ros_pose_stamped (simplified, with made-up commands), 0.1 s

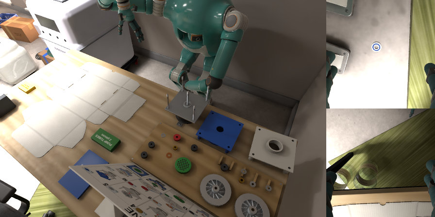R 438 -220 857, 0 0 -100, 0 100 0, 126, tips 0 -75 146, 12 74 147, -12 74 147. L 214 14 179, 0 -1 -100, 96 27 0, 126, tips 0 75 145, 12 -73 147, -12 -73 147. Base. Camera 1143 503 1406, -51 -40 -77, -55 83 -7
right_pose: {position: {x: 0.4383, y: -0.2198, z: 0.8573}, orientation: {x: 0.002, y: 1.000, z: 0.002, w: 0.001}}
right_gripper: {position: 0.1261}
right_thumb: {thumb_x: 0.0000, thumb_y: -0.0749, thumb_z: 0.1456}
right_index: {index_x: 0.0115, index_y: 0.0736, index_z: 0.1467}
right_middle: {middle_x: -0.0115, middle_y: 0.0736, middle_z: 0.1467}
left_pose: {position: {x: 0.2140, y: 0.0143, z: 0.1792}, orientation: {x: 0.604, y: 0.797, z: -0.002, w: 0.002}}
left_gripper: {position: 0.1261}
left_thumb: {thumb_x: 0.0000, thumb_y: 0.0745, thumb_z: 0.1454}
left_index: {index_x: 0.0115, index_y: -0.0734, index_z: 0.1470}
left_middle: {middle_x: -0.0115, middle_y: -0.0731, middle_z: 0.1467}
base: {forward: 0.0000, left: 0.0000, turn_left: 0.000}

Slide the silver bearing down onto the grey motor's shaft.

right_pose: {position: {x: 0.4385, y: -0.2200, z: 0.8570}, orientation: {x: 0.002, y: 1.000, z: 0.002, w: 0.001}}
left_gripper: {position: 0.1194}
left_thumb: {thumb_x: 0.0000, thumb_y: 0.0660, thumb_z: 0.1455}
left_index: {index_x: 0.0115, index_y: -0.0659, index_z: 0.1471}
left_middle: {middle_x: -0.0115, middle_y: -0.0656, middle_z: 0.1467}
base: {forward: 0.0001, left: 0.0000, turn_left: 0.000}
